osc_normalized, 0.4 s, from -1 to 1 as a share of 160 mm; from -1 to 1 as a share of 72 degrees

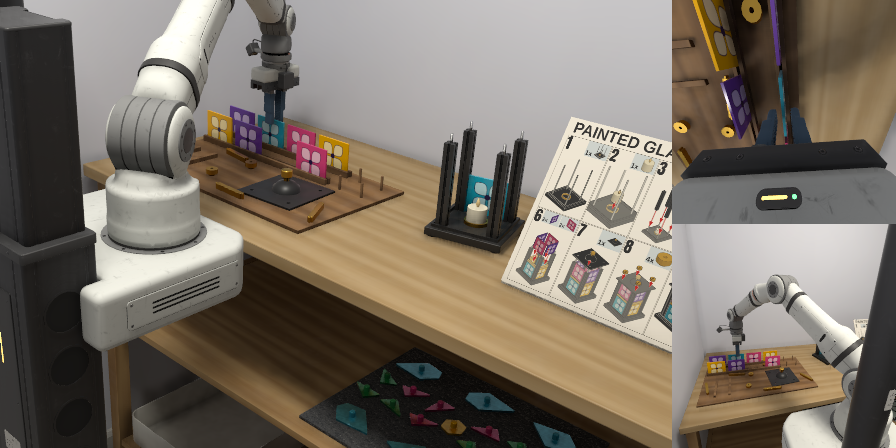R 648 333 88, 0 0 -100, 100 0 0, 19. Base. Camera -669 -1005 626, 70 60 -39, 67 -74 6

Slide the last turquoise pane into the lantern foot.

[0.005, 0.001, -0.009, 0.000, 0.001, -0.007, 1.00, 0.000, 0.000, 0.000]
